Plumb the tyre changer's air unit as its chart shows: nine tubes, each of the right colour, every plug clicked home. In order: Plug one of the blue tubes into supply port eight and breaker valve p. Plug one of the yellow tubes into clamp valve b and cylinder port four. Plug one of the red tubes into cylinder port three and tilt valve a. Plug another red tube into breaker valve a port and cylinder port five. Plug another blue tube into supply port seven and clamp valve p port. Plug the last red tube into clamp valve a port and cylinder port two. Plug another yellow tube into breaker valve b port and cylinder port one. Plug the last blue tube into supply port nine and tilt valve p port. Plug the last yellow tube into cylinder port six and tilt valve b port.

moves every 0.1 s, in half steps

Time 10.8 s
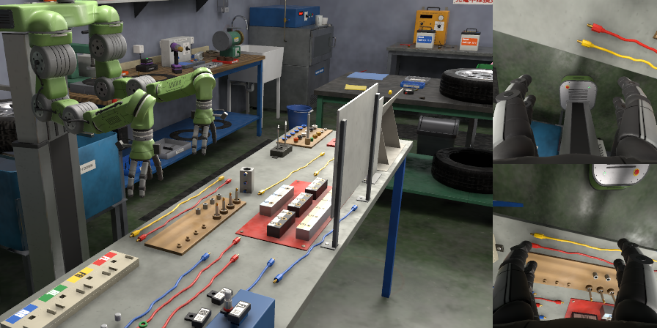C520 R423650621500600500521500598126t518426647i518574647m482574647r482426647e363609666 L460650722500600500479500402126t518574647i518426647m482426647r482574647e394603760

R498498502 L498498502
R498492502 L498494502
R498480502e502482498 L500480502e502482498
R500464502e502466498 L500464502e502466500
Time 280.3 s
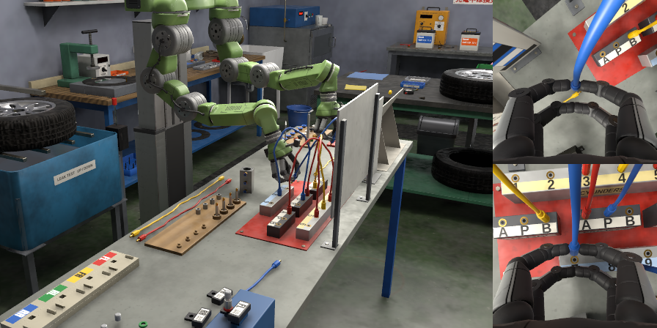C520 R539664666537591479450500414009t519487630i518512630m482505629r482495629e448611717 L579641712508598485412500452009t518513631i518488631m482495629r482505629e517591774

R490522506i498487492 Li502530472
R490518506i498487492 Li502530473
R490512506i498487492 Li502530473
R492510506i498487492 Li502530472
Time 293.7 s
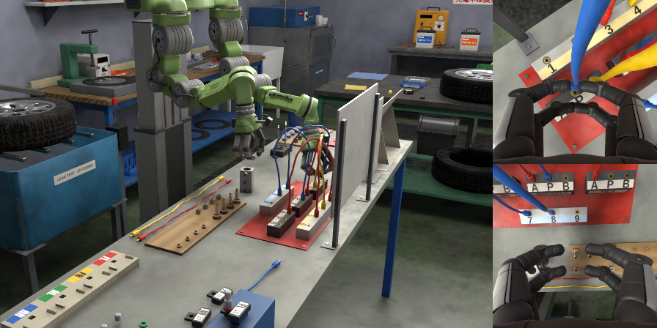C520 R505637647513599493454500411028t518479631i518522631m482521631r482479630e448596707 L566664678520591463412500453009t518513631i518488631m482495629r482505629e509601765

hold
hold
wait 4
L496506509
L493514515
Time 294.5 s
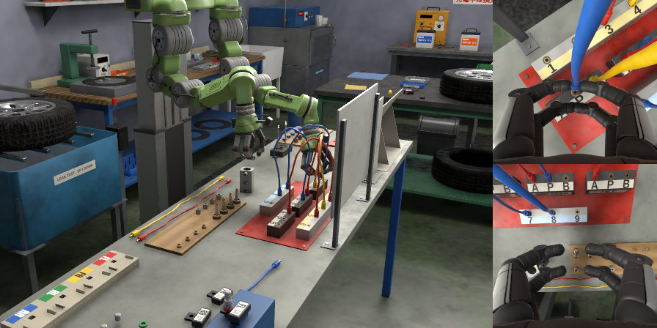C520 R505637647513599493454500411028t518479631i518522631m482521631r482479630e448596707 L565664678520591462412500453009t518513631i518488631m482495629r482505629e509601766

L493518513
L496514507
L497512505
L497510503
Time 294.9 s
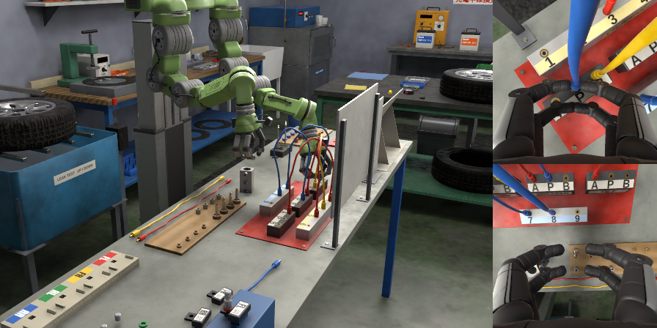C520 R505637647513599493454500411028t518479631i518522631m482521631r482479630e448596707 L565668680520591462412500453009t518513631i518488631m482495629r482505629e508603767

L497510503
L499506504502500500500
L496504509509500504500
L493502513517500508500
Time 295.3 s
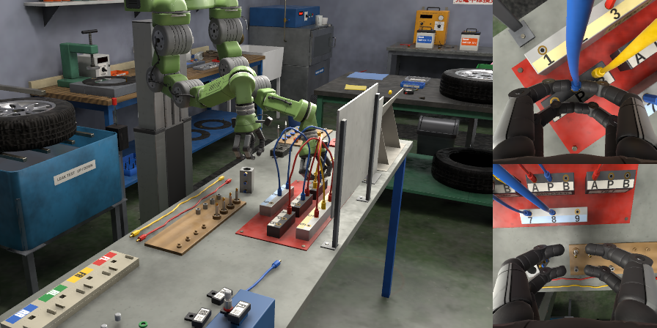C520 R505637647513599493454500411028t518479631i518522631m482521631r482479630e448596707 L564669680519592465412500453009t518513631i518488630m482495629r482505629e509602766

L493500513522500511500i500529473
L493500515528500514500
L493502513529502517500
L493502511529500517500
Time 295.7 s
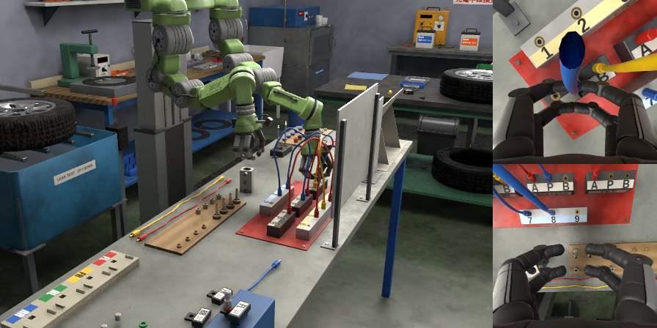C520 R505637647513599493454500411028t518479631i518522631m482521631r482479630e448596707 L564669682510598481411500454009t518513631i518488630m482495629r482505629e515592757

L493502511522500511500
L496500507
hold
hold
